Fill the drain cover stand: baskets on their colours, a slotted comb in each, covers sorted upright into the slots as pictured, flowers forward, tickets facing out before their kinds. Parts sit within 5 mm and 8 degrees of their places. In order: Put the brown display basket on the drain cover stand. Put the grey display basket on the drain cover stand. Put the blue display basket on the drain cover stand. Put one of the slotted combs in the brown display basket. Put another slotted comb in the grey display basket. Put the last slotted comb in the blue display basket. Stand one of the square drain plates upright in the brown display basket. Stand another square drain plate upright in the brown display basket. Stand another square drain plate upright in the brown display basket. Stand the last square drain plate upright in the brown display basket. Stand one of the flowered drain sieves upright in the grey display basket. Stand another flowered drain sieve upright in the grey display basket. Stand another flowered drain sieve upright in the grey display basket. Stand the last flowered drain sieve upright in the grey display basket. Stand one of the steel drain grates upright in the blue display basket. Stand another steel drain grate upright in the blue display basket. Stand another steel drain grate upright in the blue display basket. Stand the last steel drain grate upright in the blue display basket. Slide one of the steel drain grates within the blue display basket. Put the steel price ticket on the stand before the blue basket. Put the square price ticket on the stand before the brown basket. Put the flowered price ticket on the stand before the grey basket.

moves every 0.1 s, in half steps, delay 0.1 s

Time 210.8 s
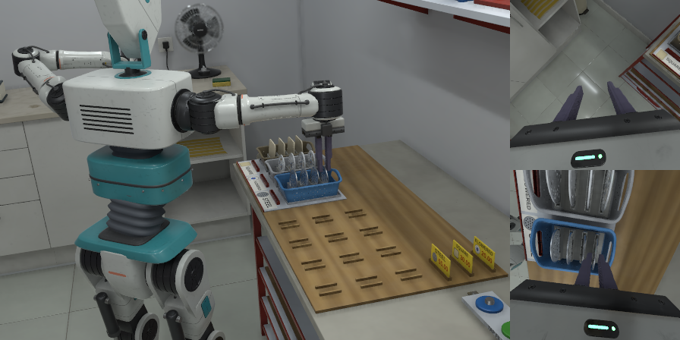C523 R546692699500600500598500521016e541613625 L393662779519591538590500456060e308594733

hold
hold
hold
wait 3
R501498503499500502500
R502498505498500506500
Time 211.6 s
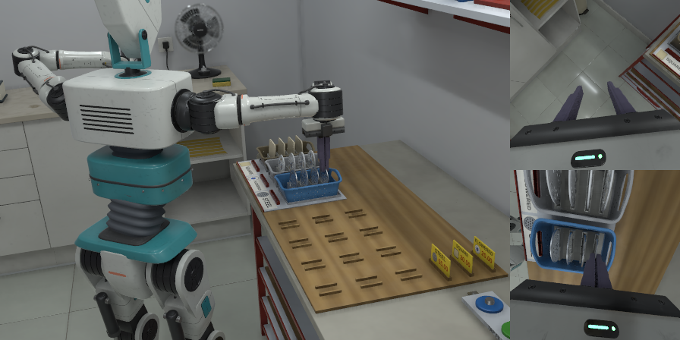C523 R546692699500600500598500521003e541613625 L393662779519591538590500456060e308594733

R502498507499500508500
R502500505499500508500
R505502504499502508500
R502502505497502507511
R501502503499500504500
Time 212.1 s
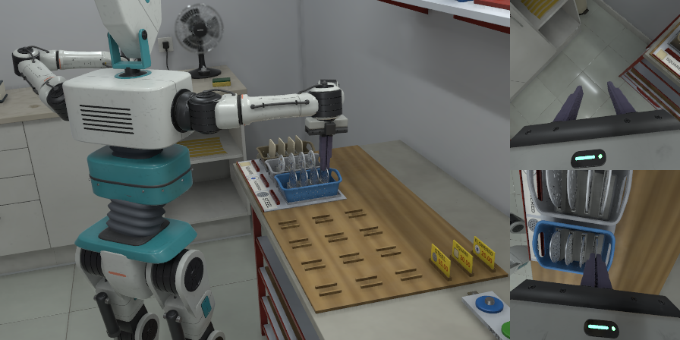C523 R547692700492600499598508520003e540613628 L393662779519591538590500456060e308594733

hold
hold
hold
hold
hold
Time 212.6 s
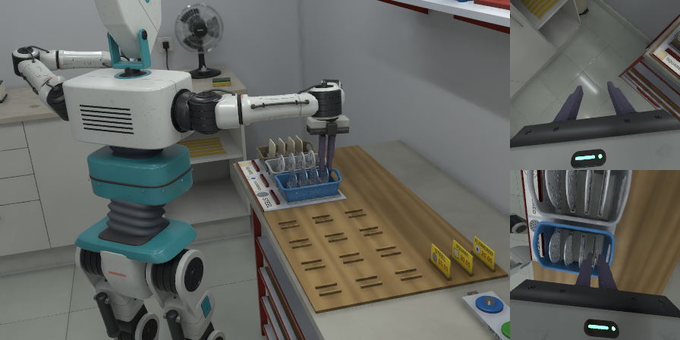C523 R547692701491600498597509521014e540614628 L393662779519591538590500456060e308594733

hold
hold
hold
hold
hold
hold
R500500500500500500486
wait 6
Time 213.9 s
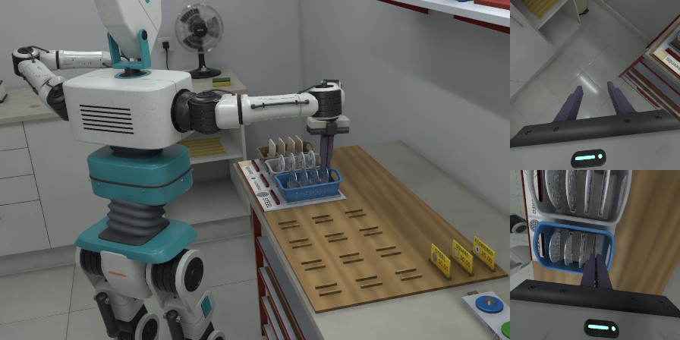C523 R547692701491600498597509521003e540614628 L393662779519591538590500456060e308594733

hold
R501500498
R501498496
R502500494
R501500496500500500511
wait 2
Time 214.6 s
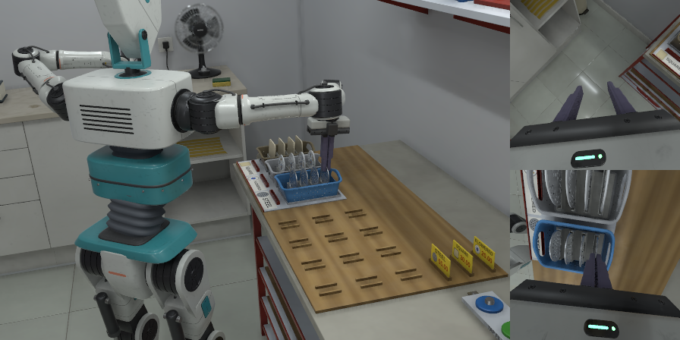C523 R547692700491600499597509521003e540614627 L393662779519591538590500456060e308594733

R500500500
hold
hold
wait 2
R500486500
R503474499
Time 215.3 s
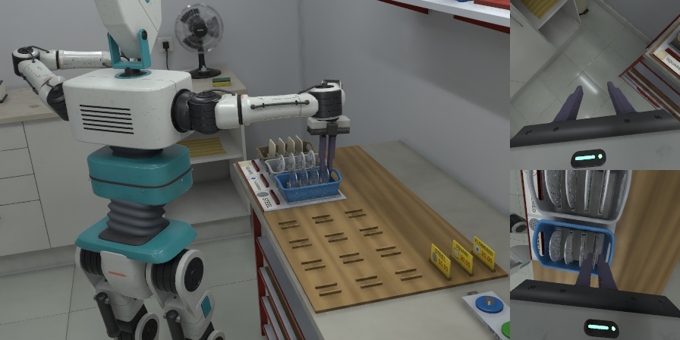C523 R547691700491600498597509521014e541613627 L393662779519591538590500456060e308594733

R505470493500502500500
R508476484501506498500
R518488458503516497500
R529498430504526495540
R538502405507532494540
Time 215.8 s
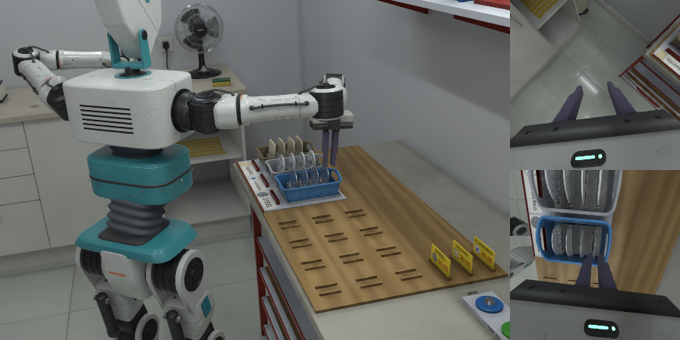C523 R551686691494600501599506509014e541612616 L393662779519591538590500456060e308594733

R543504392507536492540
R544508384507540492540
R544508384507540494540
R544508384507540494540
R546508385507538492526e446512407
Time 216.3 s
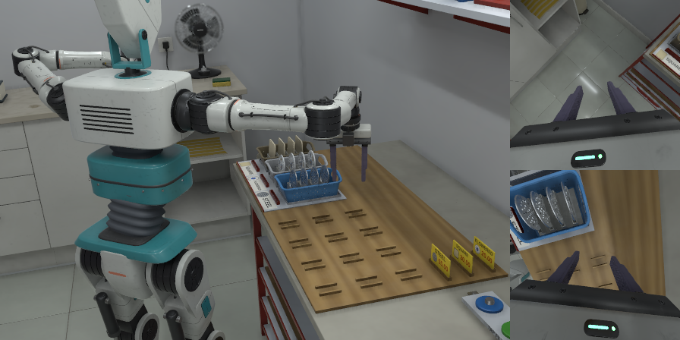C523 R564688660503600509596500473095e532614585 L393662779519591538590500456060e308594733

R546508385507538492500e443516414
R546508385507540492500e441514424
R546508385505540491500e441512435
R547508383505538491500
R545508382507538492500
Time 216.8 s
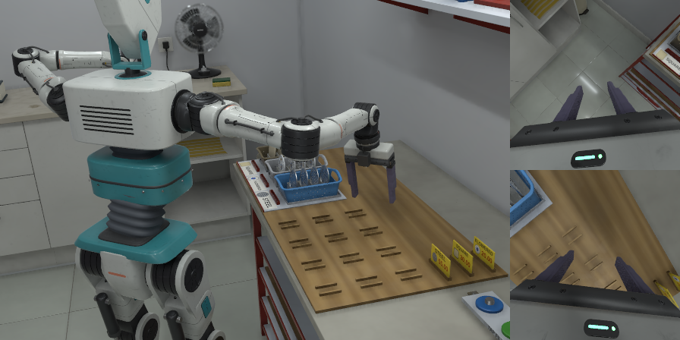C523 R577690629515598514580496440102e516617565 L393662779519591538590500456060e308593733

R545508382507540492500
R547508383505540491500e456512468
R547508383505540491500e462516475
R547510383507540492500e465510478
R547510383507538492500e473514486
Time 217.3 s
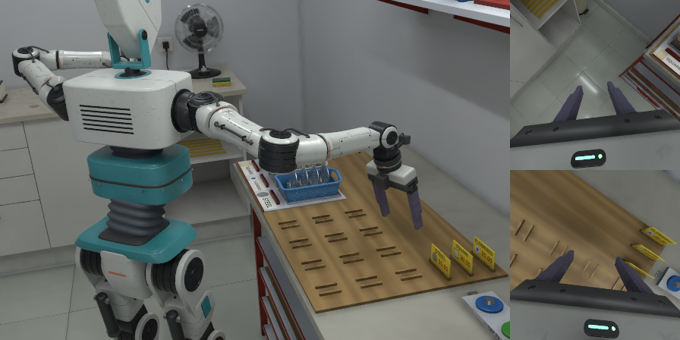C523 R590692597526596513552497415102e505620556 L393662779519591538590500456060e308594733

R544514384505538491500
R541520392505538491500
R533524414505532491500
R525522441503524493500
R512516468
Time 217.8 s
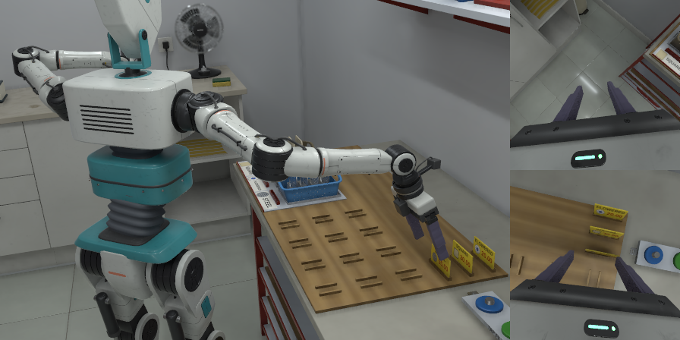C523 R600698571536593509523500403102e502623555 L393662779519591538590500456060e308594733

R506508489501504498500
R501504498500502500500
R499500502
hold
hold
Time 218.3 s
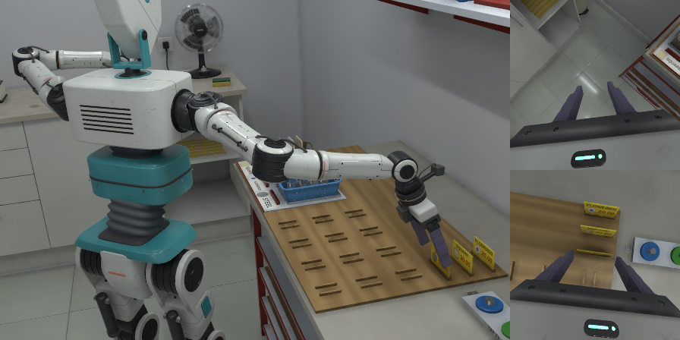C523 R601699570537593508521500402102e503624555 L393662779519591538590500456060e308594733

hold
R504510501
R507520505e504512506
R511528504e514514509
R514532503e515514512
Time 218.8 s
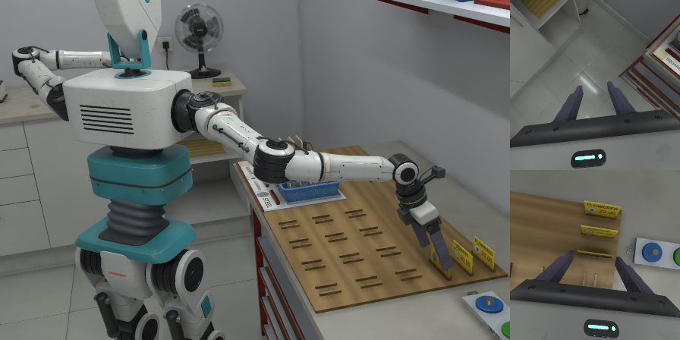C523 R602702571537593508521500402102e504625556 L393662779519591538590500456060e308594733

R510522502
R504510501
R500504500
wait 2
R500500500500500500474
hold
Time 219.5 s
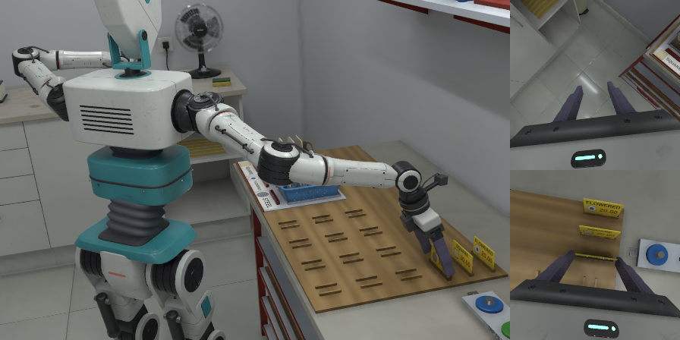C523 R604706571537593508521500402102e506627558 L393662779519591538590500456060e308594733

hold
hold
hold
hold
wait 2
R499486502
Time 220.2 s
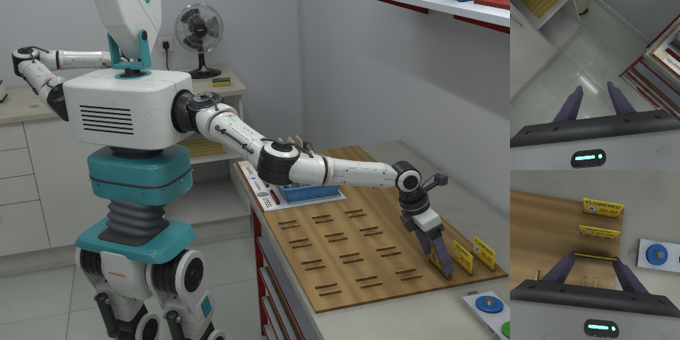C523 R604706571537593508521500402089e506627558 L393662779519591538590500456060e308594733

R499474504
R498472512
R493476525
R481480555
R472478584e490488492
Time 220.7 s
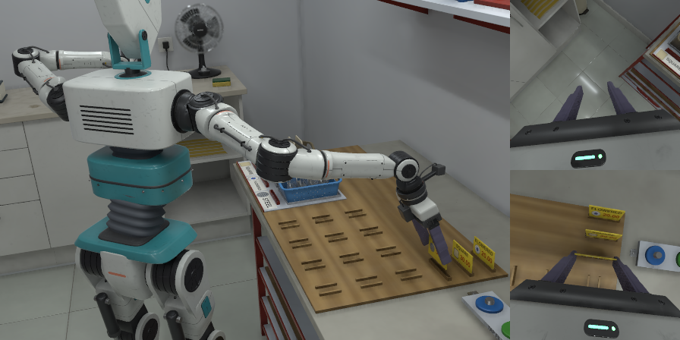C523 R601699578537593508521500402089e504623556 L393662779519591538590500456060e308594733

R465476602e495490496
R461476614e504490501
R458478617e514488508
R455478618e521492512
R453476617e526494516
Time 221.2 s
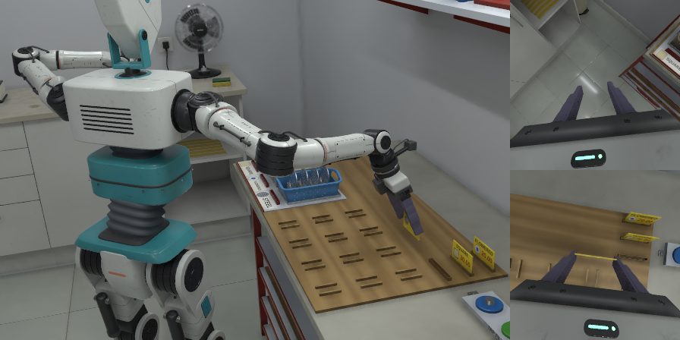C523 R590693607537593507521499402089e506620557 L393662779519591538590500456060e308594733

R450476614e531494520
R446476612e539492528
R445478612e546494537
R442476608e548494542
R438476607e552494550
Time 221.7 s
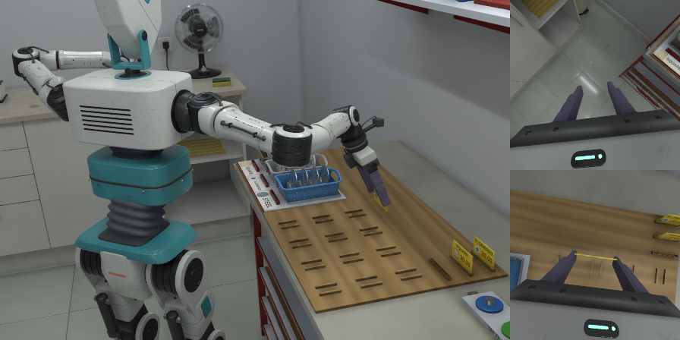C523 R575686638537593508521500402089e517618565 L393662779519591538590500456060e308594733

R434476605
R429476603
R424476597
R419476593
R413476589
